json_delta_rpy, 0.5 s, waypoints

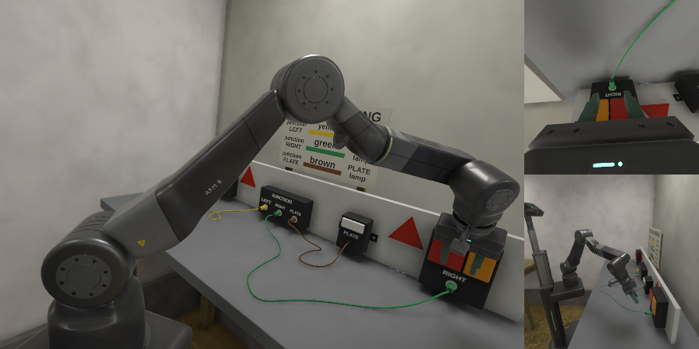R 403 -658 159, 44 -21 -87, 43 90 0, 44. Base. Camera -256 -341 436, 94 24 -23, 28 -95 12

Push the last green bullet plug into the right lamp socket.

{"arm": {"position": {"x": -6.8, "y": 2.0, "z": 9.0}, "rotation": {"roll": 0.2, "pitch": 0.2, "yaw": 0.1}}}
